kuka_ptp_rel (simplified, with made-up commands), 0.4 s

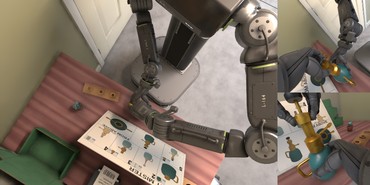R joints -3 2 -53 79 -68 -37 148, 396 105 42, 44 72 -54, 85 -53 0, 68, tips 15 -3 105, 19 77 106, 5 79 106, -9 77 102, -24 76 92. L joints 67 52 -99 110 91 -39 -42, 396 109 162, 0 0 -100, 0 100 0, 24, tips 14 -23 104, 18 -60 105, 3 -58 105, -11 -55 102, -23 -58 92. Torso joints 895. Base. Camera 471 153 1106, -12 -11 -99, -67 74 0

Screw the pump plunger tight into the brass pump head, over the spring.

R: PTP_REL {A1 -0.05, A2 -0.03, A3 -0.04, A4 -0.12, A5 -0.31, A6 -0.01, A7 0.27}
R: GRIP(53.1)
L: PTP_REL {A1 0.96, A2 -6.84, A3 1.59, A4 -9.12, A5 11.39, A6 -16.53, A7 -28.48}
L: GRIP(6.1)
L: SET_thumb({thumb_x -1.6, thumb_y -0.3, thumb_z -0.8})
L: SET_index({index_x -0.3, index_y 4.3, index_z -2.9})
L: SET_middle({middle_x 0.8, middle_y 2.2, middle_z -1.1})
L: SET_ring({ring_x 0.0, ring_y 1.2, ring_z 0.0})
L: SET_little({little_x -0.1, little_y 2.6, little_z 0.0})
